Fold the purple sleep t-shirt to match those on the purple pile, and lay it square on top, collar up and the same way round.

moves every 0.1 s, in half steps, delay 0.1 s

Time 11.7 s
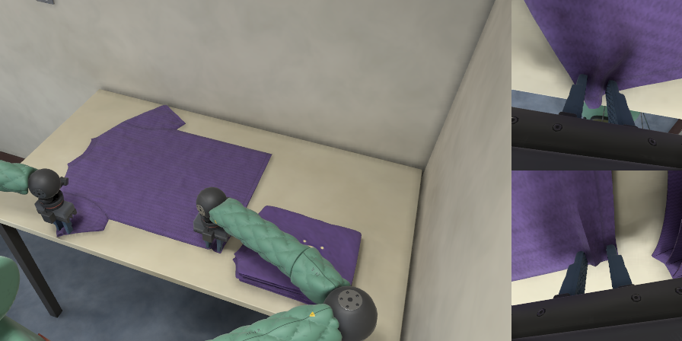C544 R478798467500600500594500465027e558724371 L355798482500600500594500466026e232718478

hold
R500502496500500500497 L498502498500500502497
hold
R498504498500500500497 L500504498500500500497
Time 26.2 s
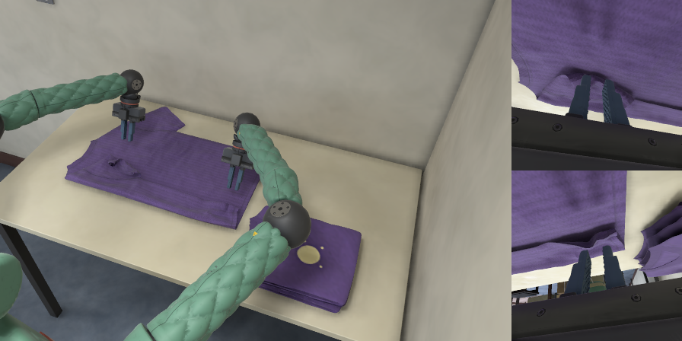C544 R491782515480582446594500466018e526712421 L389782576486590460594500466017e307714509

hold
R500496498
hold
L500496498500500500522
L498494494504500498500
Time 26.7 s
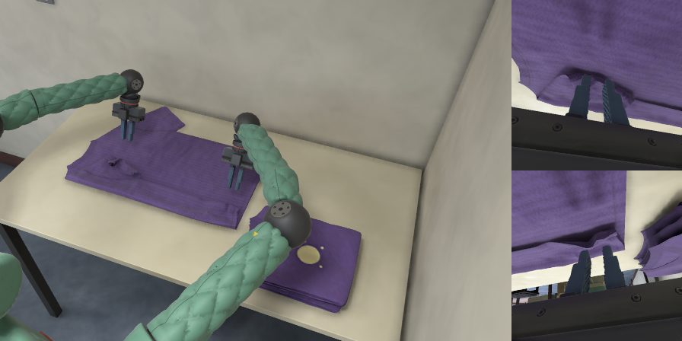C544 R491782515480582446594500466018e526712421 L389782576486591460594500466017e306714509

L496492488508500498500
L492486482514500496500
L490484478518500494500
L484484474524500492500e454486490
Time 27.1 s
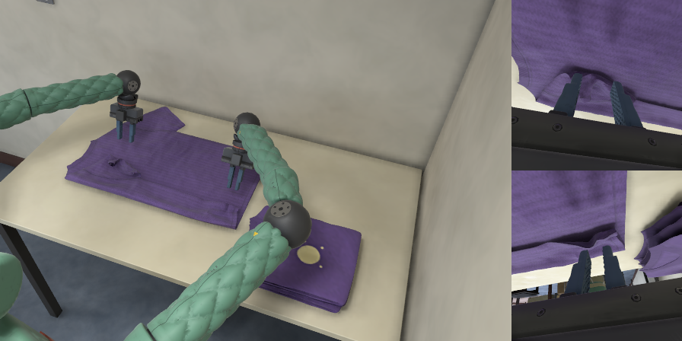C544 R491782515480582446594500466018e526712421 L388780573488594467594500466039e301712508

L484486468526500490500e444480484
L484484466530500488500e440486484
L482488466530500488500e438494482
Re484510518 L482492464532500488500
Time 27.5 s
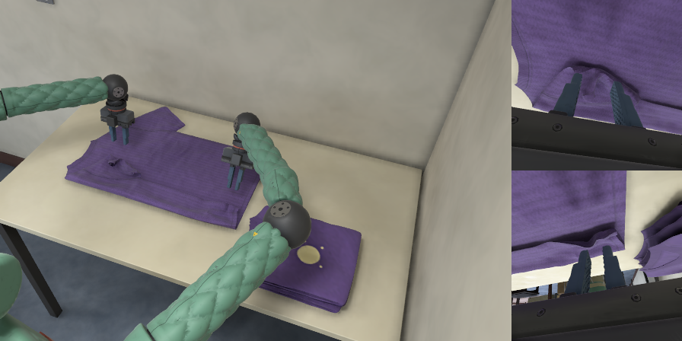C544 R491781515480582446594500466018e526712421 L385778567495599487594500466039e285706503

L482492464530500490500
L482492464532500490500
L484494464530500488500
L484500464530500488500
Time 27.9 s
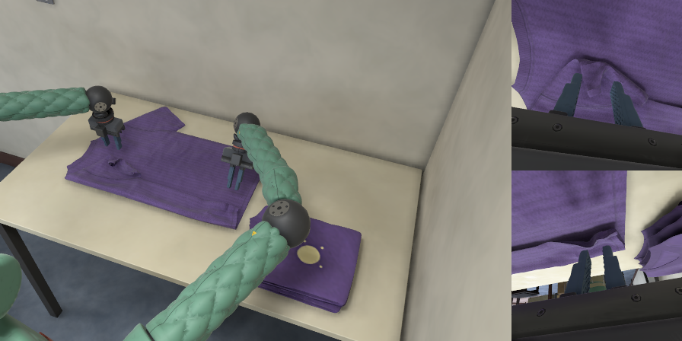C544 R491781515480582446594500466018e526712421 L380777560503599510594501466039e269704497

L484502464530500488500
L484508464530500490500e456510480
L484512466530500490500e456512480
L484514466530500490500e464520484
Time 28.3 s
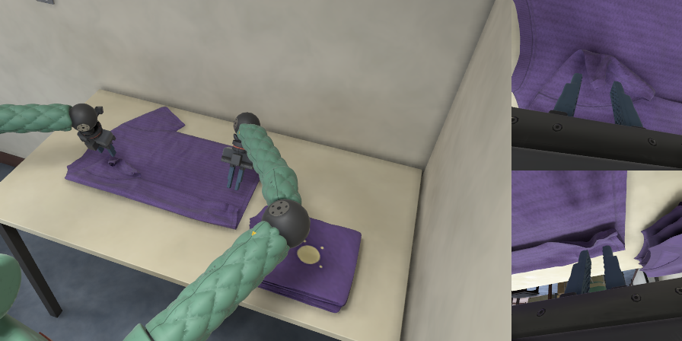C544 R491781515480582446594500466018e525712421 L377779553511594531594500466039e255705491

L486516466528500490500e466526486
L488518470524500490500e476526490
L490514476518500492500
L494510482514502494500
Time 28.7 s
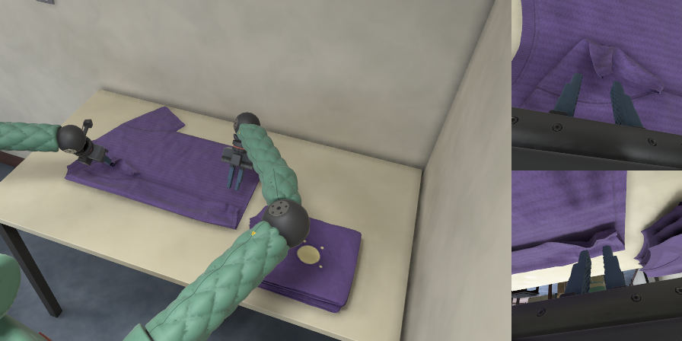C544 R491781515480582446594500466018e525712421 L374783547518586549594500466039e246709486

L496506486510500496500
L498502492506500498500
hold
hold
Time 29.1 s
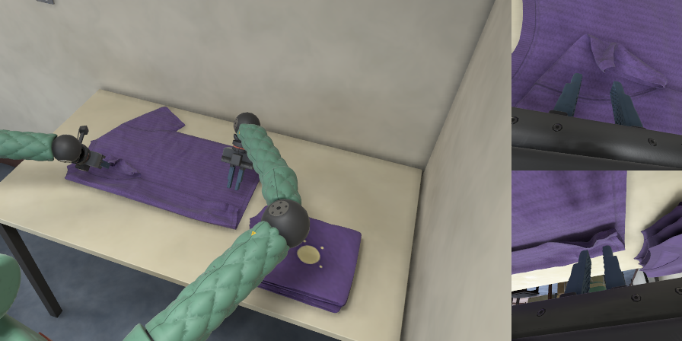C544 R491782515480582446594500466018e525712421 L373784545520582554594499466039e242712484

hold
L502502502
L506508506
L508514512500500502500
L510516516
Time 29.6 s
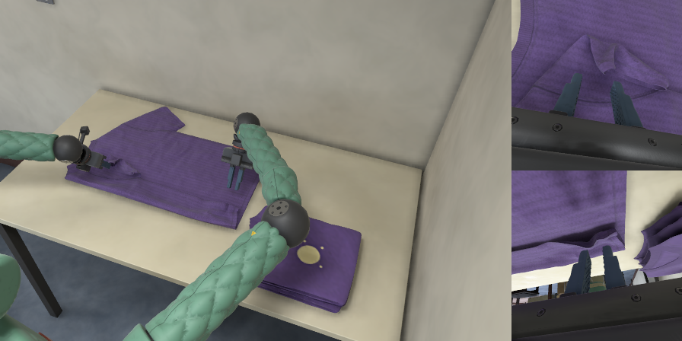C544 R491782515480582446594500466018e525712422 L373786546520582554594499466039e243713485

L510518518
L510518518
L510518516e530504520
L510518516e532504520
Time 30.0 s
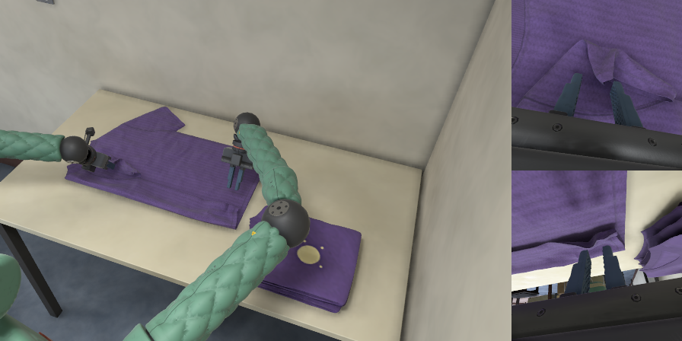C544 R491782515480582446594500466018e525712422 L375791551519582554594500466039e246714488

L508514514e524504516
L506510510
hold
hold
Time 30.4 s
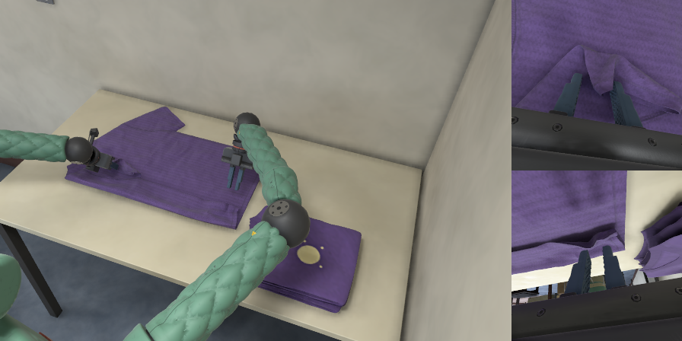C544 R491782515480582446594500466018e525712421 L377794554519582554594500466039e249714489

hold
L500498498500500500460
hold
hold
hold
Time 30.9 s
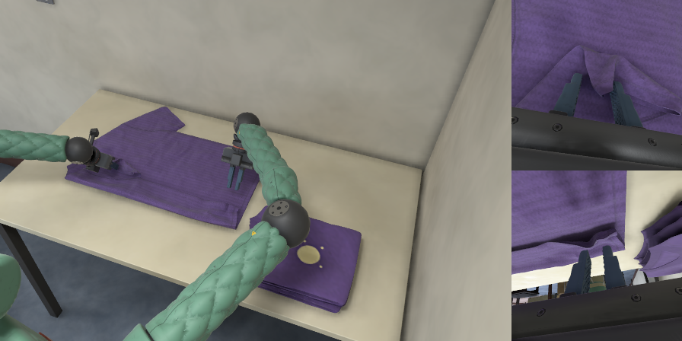C544 R491782515480582446594500466018e525712421 L377794554519582554594500466032e249714489

hold
hold
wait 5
L502492498
L502488498498498502500
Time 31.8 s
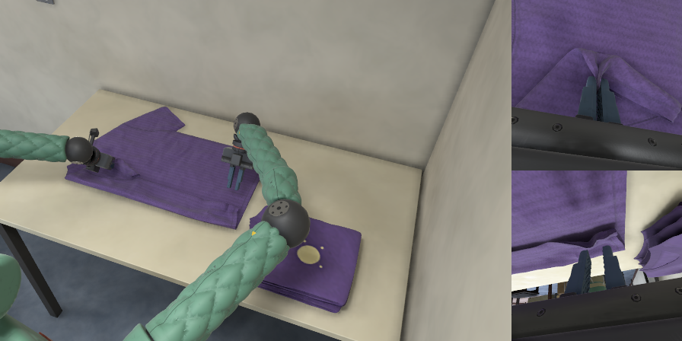C544 R491782515480582446594500466018e525712421 L377794554519582554594500466003e249714489

L502486500494498504500
L504484502490500504500
L504480502484502504500
L504474504480500506500
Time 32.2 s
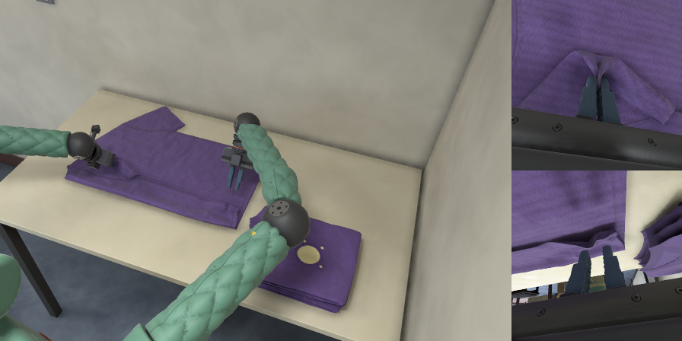C544 R491782515480582446594500466018e525712421 L377792554517585549594500466003e251713490

L506474508476500510500
L508474512474500512500
L510476514470500510500e556484526
L510478516468500510500e562486528
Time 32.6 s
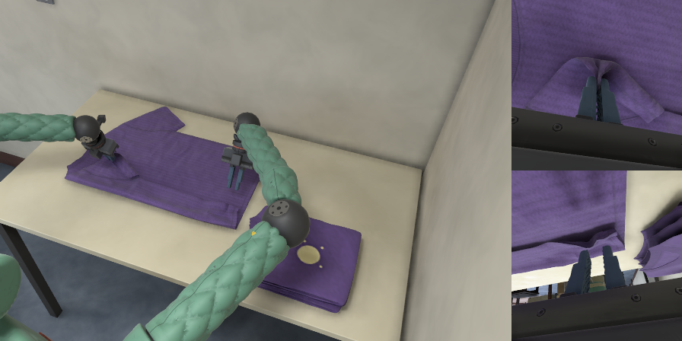C544 R491782515480582446594500466018e525712421 L379787557511594533594501466003e256709492

L512480518466500512500e570492532
L512484518466500514500e576500534
L512486518466500514500e578506534
L514488520466500512500e584508534
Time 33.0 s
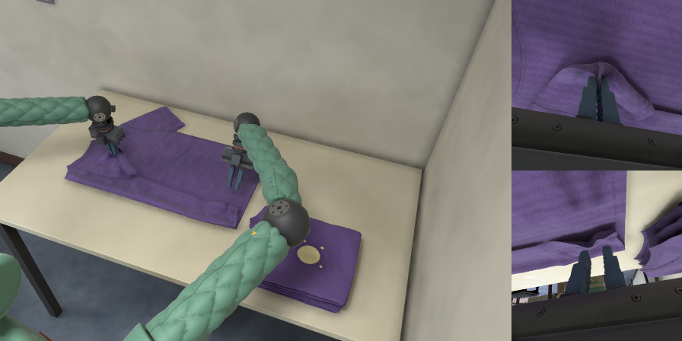C544 R491782515480582446594500466018e525711421 L381784561502600508594501466003e267705497

L512492520464500512500
L512494520466500514500
L512500520466500514500
L512502520466500512500
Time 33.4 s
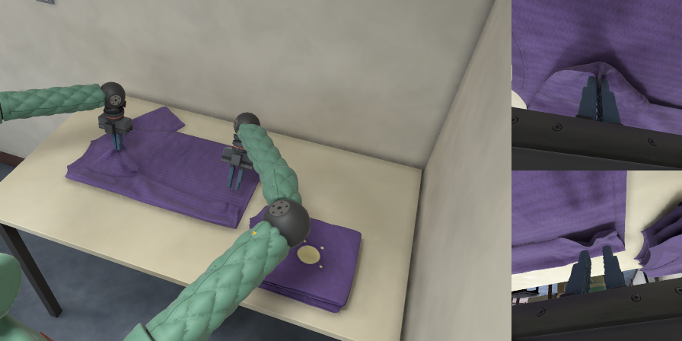C544 R491782515480582446594500466018e525711421 L383783566493598482594501466003e282707502

L510508516468500512500
L510508514470500512500
L510510512472500510500e596540522
L508512512476500510500e592542518
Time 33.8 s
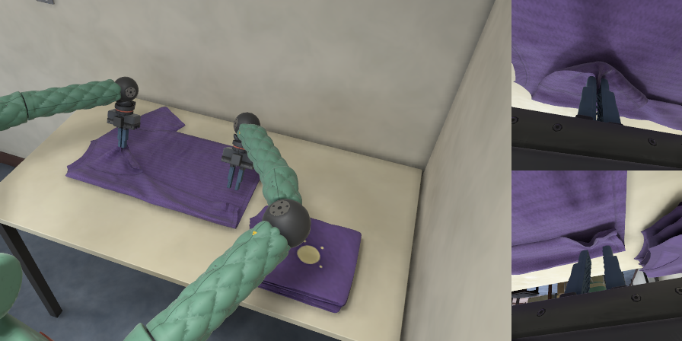C544 R491782515480582446594500466018e526711421 L386786570485590459594500466003e298713507

L506514510480500508500e586544516
L504516506484500506500
L502514504488500506500
L502510502
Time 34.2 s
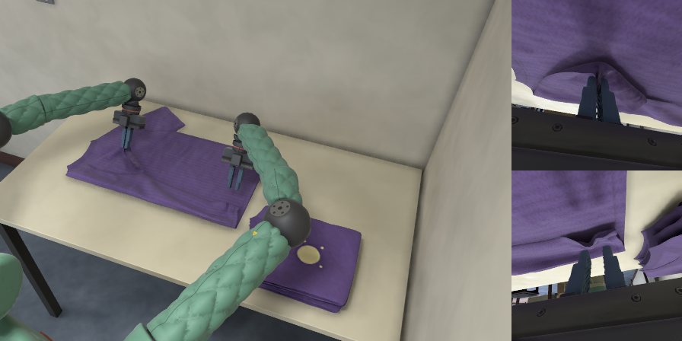C544 R491782515480582446594500466018e526711421 L387789572481582447594500466003e310718510

L500508500498500502500
L500504500
hold
L500498498500500500500
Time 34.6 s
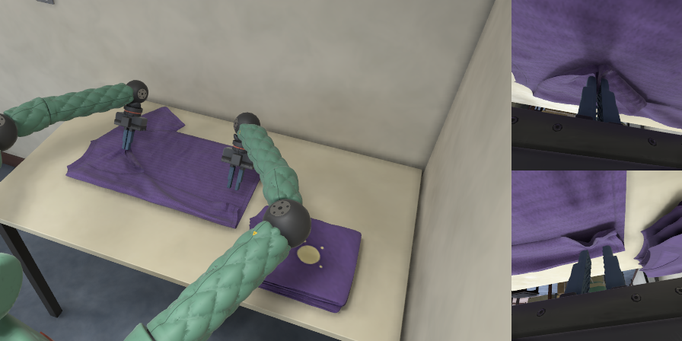C544 R491781515480582446594500466018e526711421 L387791573480581445594501466003e313721510

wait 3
L500488494500500498500
L498478488
L494466482
L492458478
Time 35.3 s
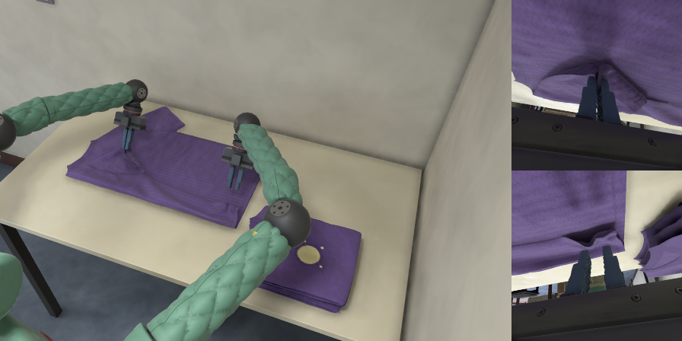C544 R491782515480582446594500466018e526711421 L387790572480581445594500466003e312720510

L488448470e494482498
L486442460e486476496
L484438450e474476494
L480438442498500500500e466480492
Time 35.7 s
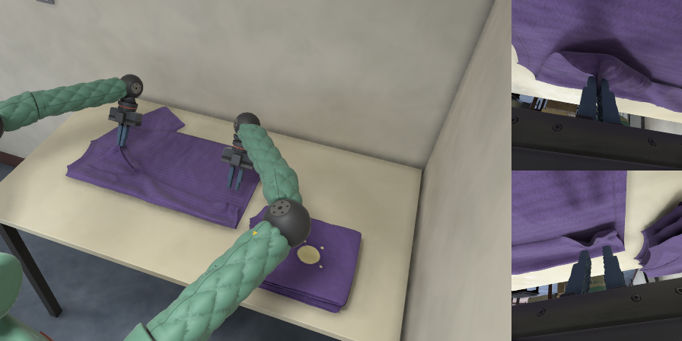C544 R491782515480582446594500466018e526711421 L385780566480581445594500466003e305713508

L478440438e464480490
L478444432e460480488
L476448428e458480486
L474452424
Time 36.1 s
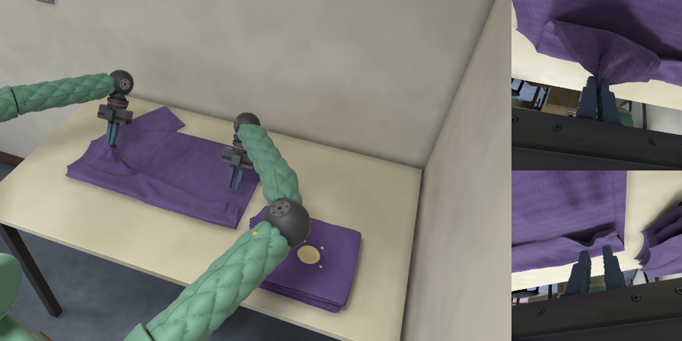C544 R491782515480582446594500466018e526711421 L380768554480581445594500466003e292706505

L474456420
L474462422
L476470430e464492486
L480478442e476494490
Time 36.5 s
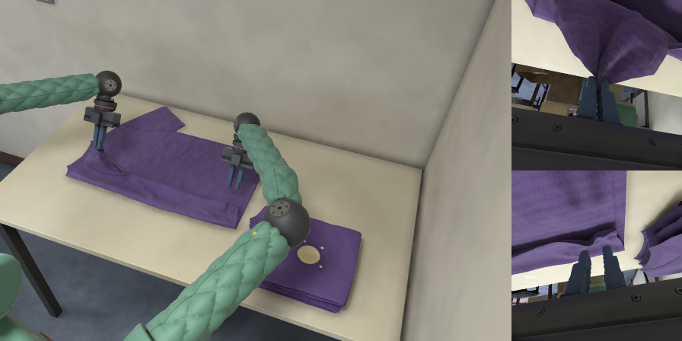C544 R491781515480582446594500466018e526711421 L375760538481581445594500466003e278702500

L488484456e490498496
L492490470
L496496490
L502500508
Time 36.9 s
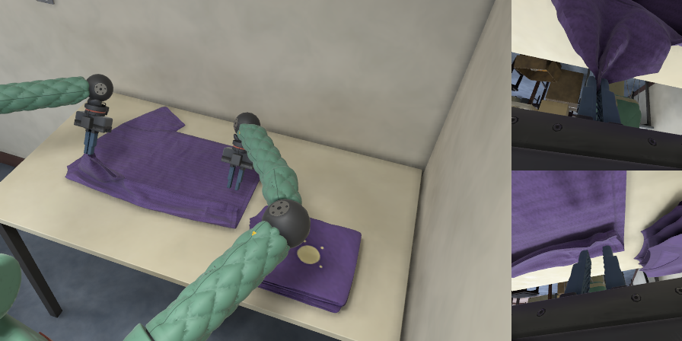C544 R491782515480582446594500466018e525712421 L371757528480581445594500466003e271699497

L508506524
L512510532
L516516542
L520520548e562516526
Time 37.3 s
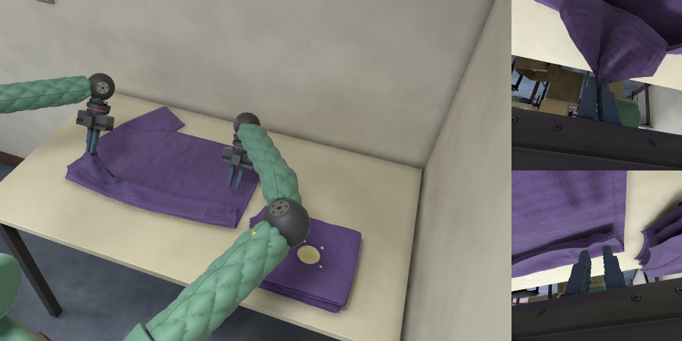C544 R491782515480582446594500466018e525712421 L372758533481581444594499467003e274701498

L520526552
L522532554
L520538554
L520540552
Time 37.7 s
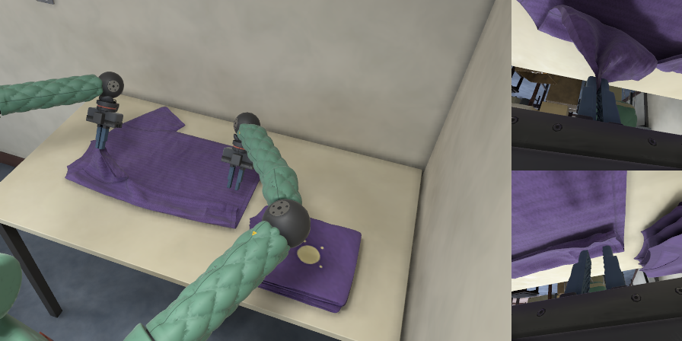C544 R491782515480582446594500466018e525711421 L376765544481580444594499466003e283704502

L520544548e570532524
L518546544
L518548542
L514550538
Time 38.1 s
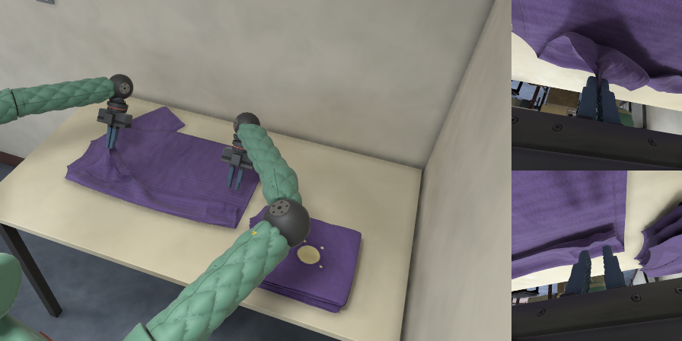C544 R491782515480582446594500466018e526711421 L381774555481580444594499466003e294709506

L514550532
L510548526e558536514
L508540518e552532512
L506532512
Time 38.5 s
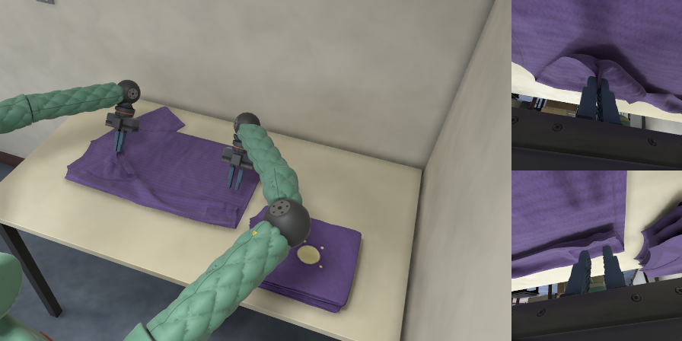C544 R491782515480582446594500466018e526711421 L383785563481580444594499466003e302715508

L504524508
L504516504
L502508500
hold
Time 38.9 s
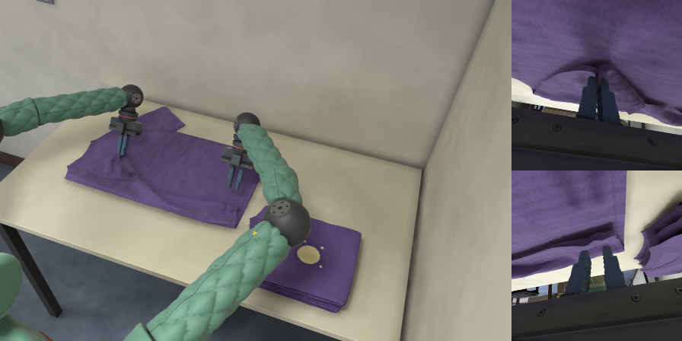C544 R491782515480582446594500466018e526711421 L384792565481581444594499466003e305719509

hold
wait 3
L498496500
L496496502
L494496502
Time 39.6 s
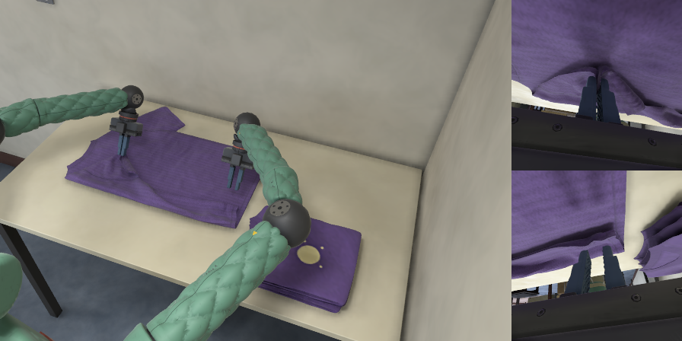C544 R491782515480582446594500466018e526711421 L384792566481581444594500466003e305719509

L494496502
L492496504502502500500
L492496504
L492494504
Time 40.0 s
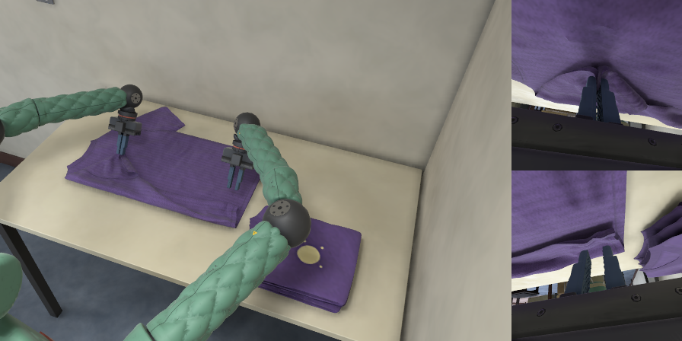C544 R491782515480582446594500466018e526711421 L383792567480581445594500466003e305719509

L494494504
L494496504
hold
hold
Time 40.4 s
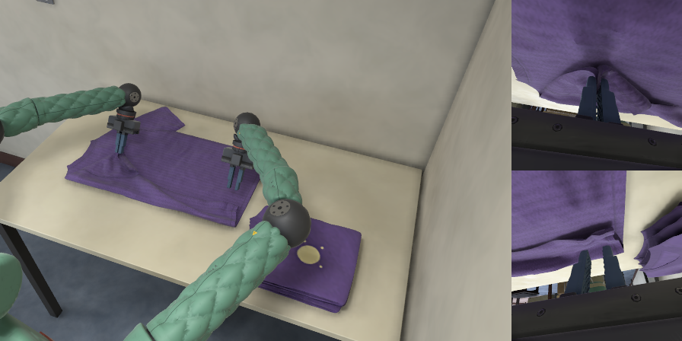C544 R491782515480582446594500466018e526711421 L381792568480581445594500466003e304719509

L500496498
hold
hold
L500496498500500502518
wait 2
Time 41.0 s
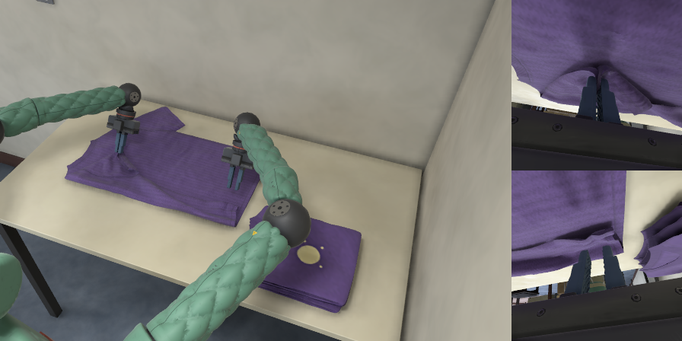C544 R491782515480582446594500466018e526711421 L381792569480581445594500466013e304719509

hold
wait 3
L508496504
L516494512
L526494518
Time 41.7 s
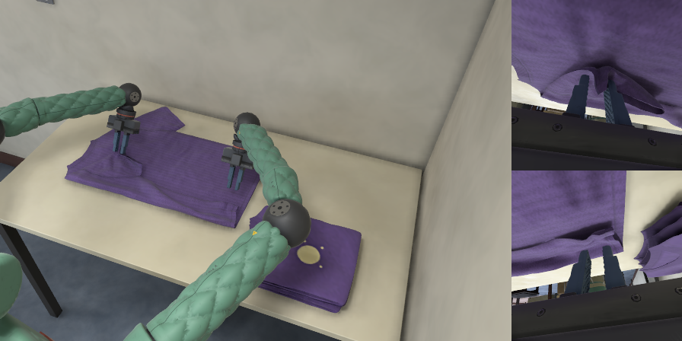C544 R491781515480582446594500466018e526711421 L382792569480581445594500466021e305720509

L528492524
L526490526504504496500e570516504
L520486524508508492500
L516482522510512490500
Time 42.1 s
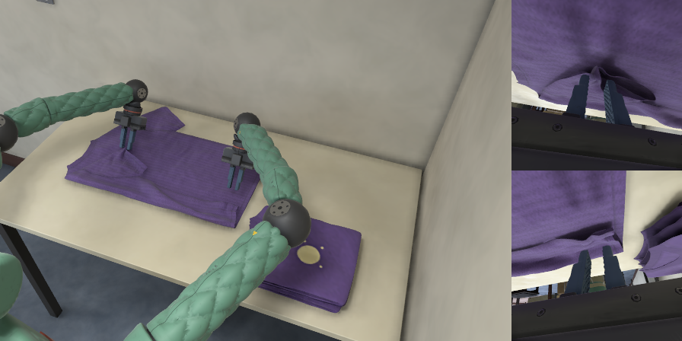C544 R491782515480582446594500466018e526711421 L387791574480581445594500465021e314721510

L512480520510512490500
L510478518512512490500
L510476516512512488500
L508472514510512488500
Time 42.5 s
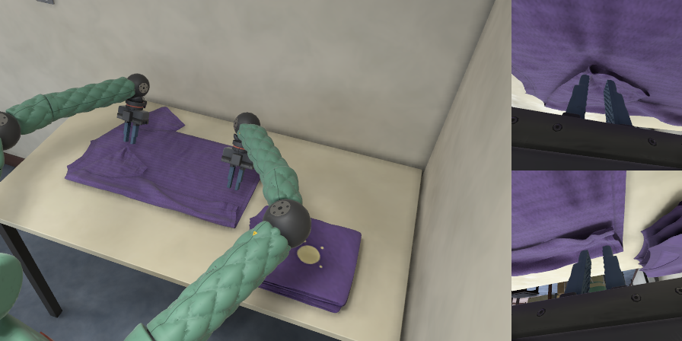C544 R491782515480582446594500466018e526711421 L390787579482587453590496457021e316719510

L506472510510512490500
L504472506510512492500
L504472504508510492500
L502476500506506492500e518496502
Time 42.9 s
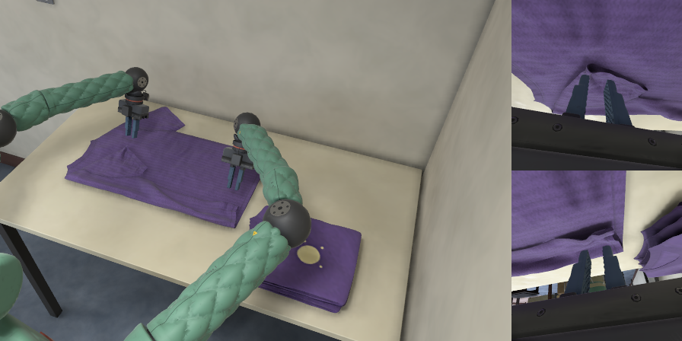C544 R491782515480582446594500466018e526711421 L392782582485591461585492448021e314716509

L500482498504506494500e520500502
L500488498e522512502
hold
hold
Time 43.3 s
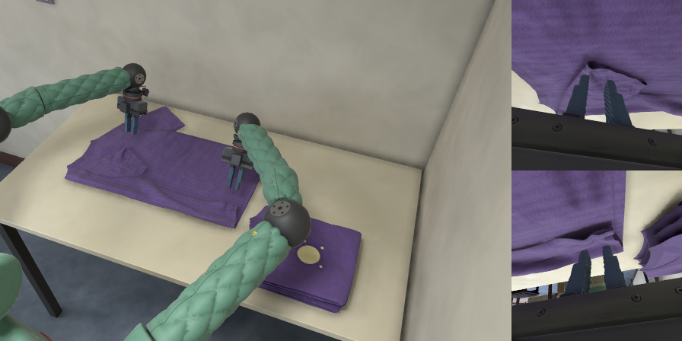C544 R491782515480582446594500466018e526711421 L392779583487593465583490444021e312713509

hold
hold
B502500500
B504500501
B507500502
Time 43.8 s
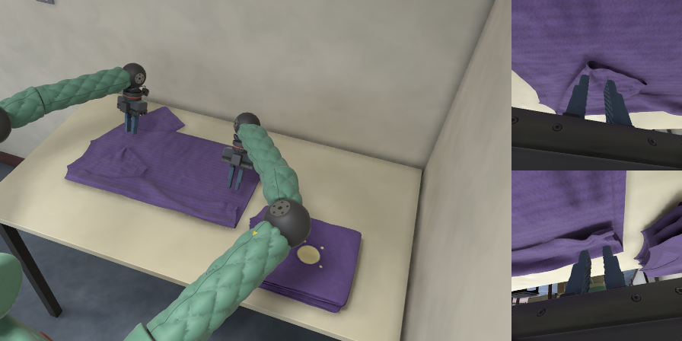C544 R491781515480582446594500466018e526711421 L392779583487593465583490444021e312713509

B511500503
B514500504
B516499505
B518499505
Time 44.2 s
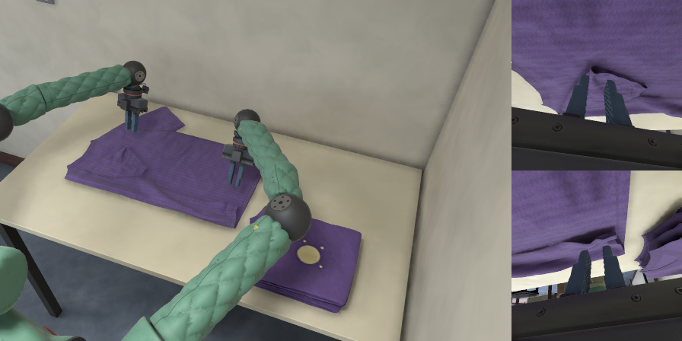C544 R491782520481582446594500467018e526711427 L392779587487593465583490445021e313713512

B520500505
B522500506
B523499506
B523499506
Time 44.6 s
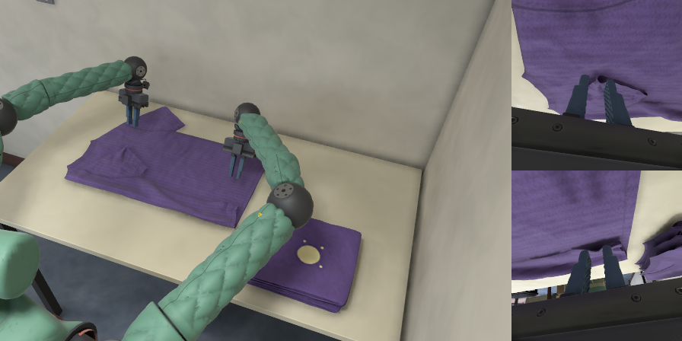C544 R492781530481582446595500468018e529711437 L391779595488593464584490447021e313713519

B524500507
B524500507
B522499506
B521499506
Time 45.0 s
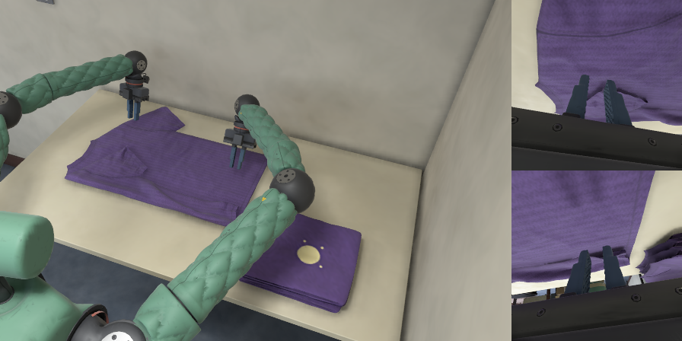C544 R492782542483582445595500470018e531711449 L390779605489593464585490448021e314713527

B520500505
B518500505
B515500504
B513499504
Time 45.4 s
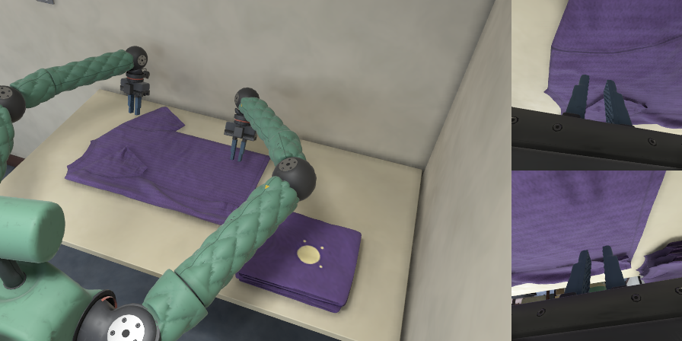C544 R492782551483582445596500471018e532711459 L389779612489593464586490450021e314713534

B510500503
B507500502
hold
hold
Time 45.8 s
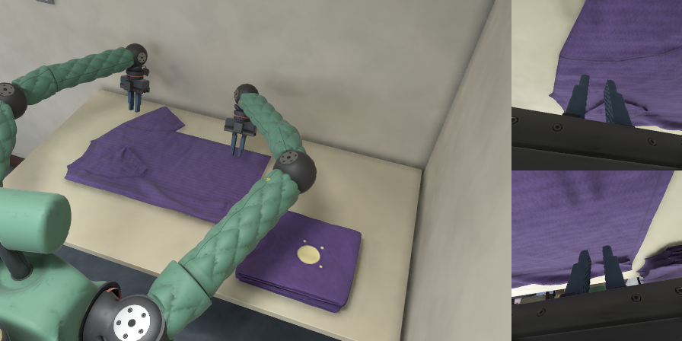C544 R492782556484582445596500472018e533711465 L389779617489593464586490450021e314713537

hold
hold
hold
R500498498500500500516 L500498498500500500512
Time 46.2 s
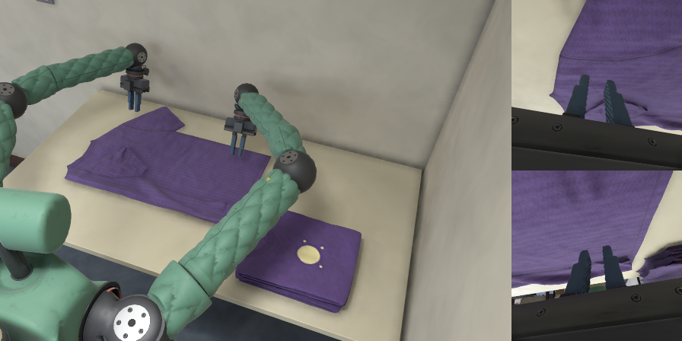C544 R492781556484582445596500472018e533711465 L389779617490593464586490450021e314713538

R502498498502504498500 L502496498502500500500
R506496500502510496500 L504496500504498498500
R510496502502516494500 L508496502506498498500
R512498504504520492500 L510498506508498498500
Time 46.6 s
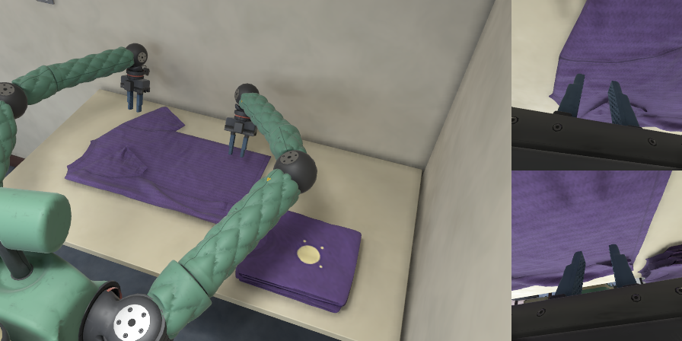C544 R493782556483582446595499469034e534711464 L389779617490593465586491451033e314713538

R514498504506526490500 L516500510512496498500
R516498506506530490500 L516500510512496496500
R516498508508532488500 L518498510514496496500
R516498508508532488500e498500502 L516498512514496496500
